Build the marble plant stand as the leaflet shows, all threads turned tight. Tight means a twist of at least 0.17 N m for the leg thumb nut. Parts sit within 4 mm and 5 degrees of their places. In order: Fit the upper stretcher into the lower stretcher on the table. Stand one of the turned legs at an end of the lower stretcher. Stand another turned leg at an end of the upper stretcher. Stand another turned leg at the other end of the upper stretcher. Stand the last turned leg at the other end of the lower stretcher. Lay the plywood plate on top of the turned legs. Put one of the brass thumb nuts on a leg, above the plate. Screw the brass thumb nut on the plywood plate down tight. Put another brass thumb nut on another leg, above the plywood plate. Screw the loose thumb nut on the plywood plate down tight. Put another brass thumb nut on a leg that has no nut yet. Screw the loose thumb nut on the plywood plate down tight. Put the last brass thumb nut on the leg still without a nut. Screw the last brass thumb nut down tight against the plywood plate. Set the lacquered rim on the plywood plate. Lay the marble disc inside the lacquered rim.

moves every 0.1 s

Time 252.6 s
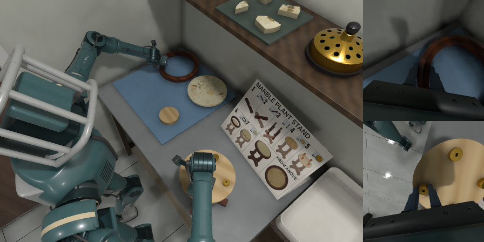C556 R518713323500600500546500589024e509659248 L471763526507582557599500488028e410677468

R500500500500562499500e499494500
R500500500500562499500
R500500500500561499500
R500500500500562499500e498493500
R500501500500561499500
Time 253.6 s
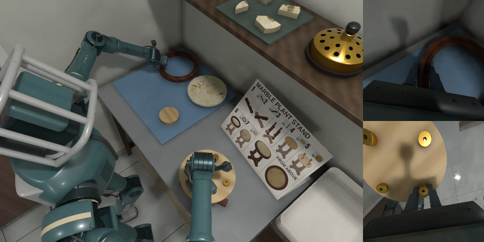C556 R518713323500600500543500410024e508654249 L471763526507582557599500488028e410677468

R500500499499561499500
R500500500499562499500
R500501499499561499500
R500501499499562499500e498491502
R500501500499562499500
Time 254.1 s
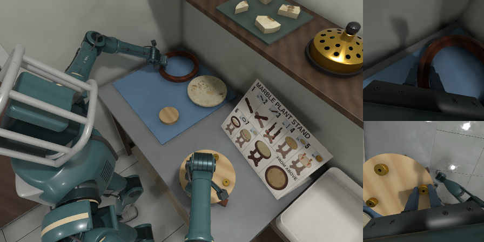C556 R518713323500600500439500421024e507650249 L471763526507582557599500488028e410677468

R500501500499558499500
R500500500500537500500
R500500500500514500500
hold
hold
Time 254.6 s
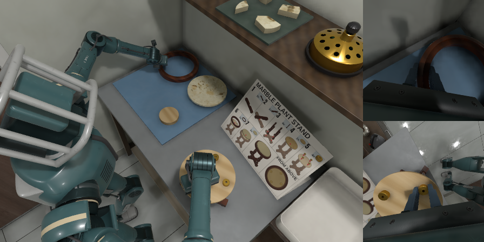C556 R518713323500600500406500465023e507648250 L471763526507582557599500488028e410677468

R500500500500475501510e500500499 L501498500
R500500500500450501508 L501494500
R501500500500439501500 L500485500
R500500500500439501500 L501476499
R500500499501438501500e501506498 L502468496500499499500
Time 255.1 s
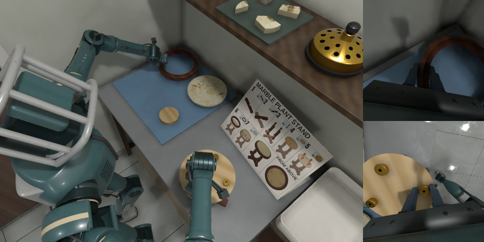C556 R519713323500600500458500409031e507651250 L471758526506582557599501488028e408676468

R500500499501437501500 L507465491
R500500499500437501500 L516465478499497501500
R500500500500438500500 L523469465498496503500
R500501500501438501500e501505499 L530471456498495504500
R500500499501437501500 L530472453498496505500
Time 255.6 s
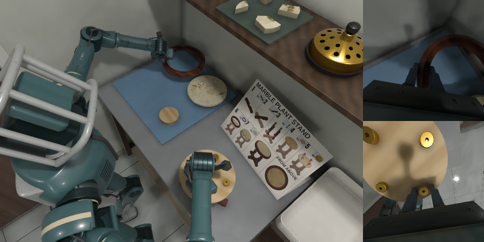C556 R519713323500600500556500417031e508654249 L478743516500583556600505493028e411671468

R500500500500439501500 L530472450498497505500
R500500500500439501500 L530472447498499505500e531486493
R500500500500438501500 L530472445497502505500e530483491
R500500499501437501500 L527472445496506504500e526484491
R499500500501438501500 L523472444495513503500e516486493
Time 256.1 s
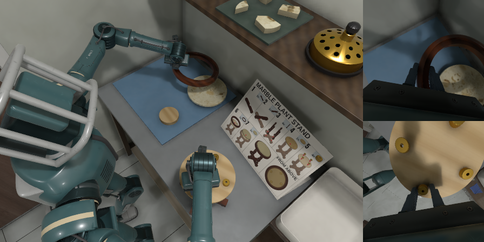C556 R519713322500600500597500525031e509658248 L495727486489585552598517492028e427664464

R499500500500439501500 L522472443495520502500e511486494
R500500500500438500500 L519473443494527500500e502488497
R500500500500437501500 L516474443493534498500e491490501
R500500500500438501500 L513473440492542494500e481494505
R500499500501438501500 L511472435491548492500e477496506
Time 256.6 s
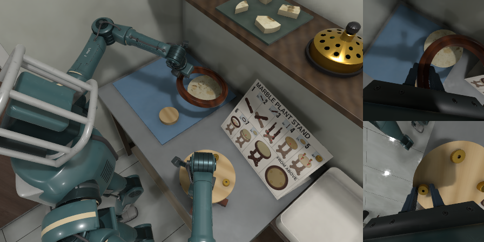C556 R519713323500600500520500598031e510660249 L504713456515590541579514440028e427658463

R500500500501438501500 L509472435494547490500e478498506
R500500500500438501500 L508472438496543488500e484500504
R500500500500438500500 L509472440498538487500e491499502
R499500500500447500488 L510474445500531487500e498497500
R500500500500488500500 L509480458500521490500e504496498
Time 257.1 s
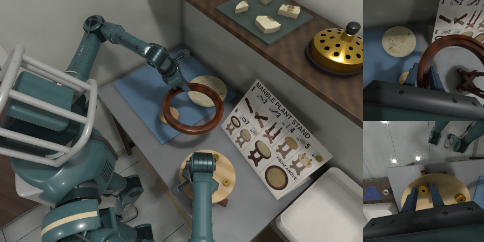C556 R518713323500600500423500564028e510663248 L509700424552585510518501402028e421657464

R500500500500533500500 L506488475500512494500e503497499
R500500500500556499500 L503494489499506497500
R500500500500562499500
R500500500500563499495e499494501 L500499499498500499500
R500500500500564500500 L500499500
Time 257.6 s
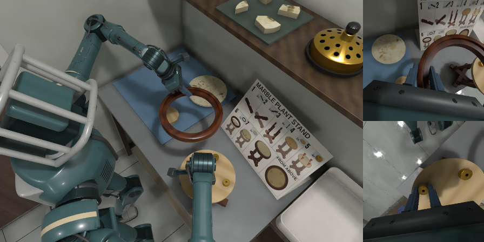C556 R519713323500600500498500600023e510661248 L511697417557582504506501400028e422656464

R500500500500562499500
R500500500500562499500e499495500 L500499500498499500500
R500500500500562499500
R500500500500563499500e498492500
R500500500500562499500
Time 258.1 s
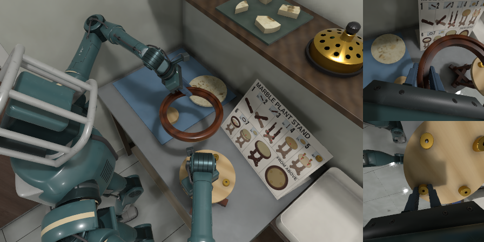C556 R519713323500600500589500546023e509658248 L511697417557582504507500400028e422656464

R500500500500563499500
R500500500500562499500
R500500500499563499500e499492501
R500500499499562499500
R500500499499563499500
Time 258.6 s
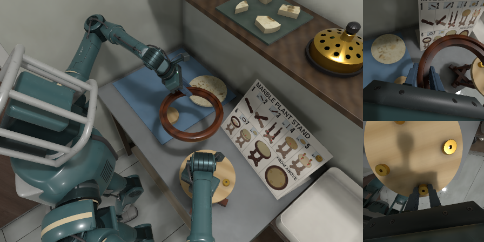C556 R519713323500600500579500439023e508655249 L511697417557582504507500400028e422656464

R500500499500561499500e498493501
R500500500499562499500
R500500500499563499500
R500500500499563499500
R500501499499563499500e498491502
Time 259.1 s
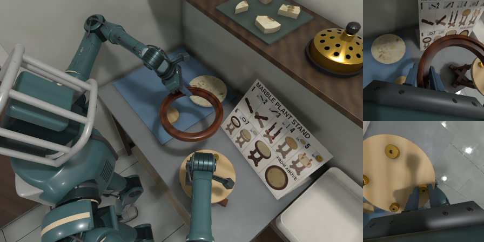C556 R519713323500600500480500402023e508652249 L511697417557582504507500400028e422656464

R500501499499562499500
R500501499500562499500
R500500500500558499500
R500500500500538500500e498493502
R500500500500515500500
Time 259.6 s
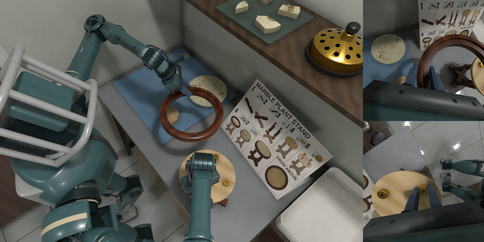C556 R519713323500600500409500459023e507648250 L511697417557582504507500400028e422656464

hold
hold
R500500500500475500510
R500500500500450501508
R500500500500439501500
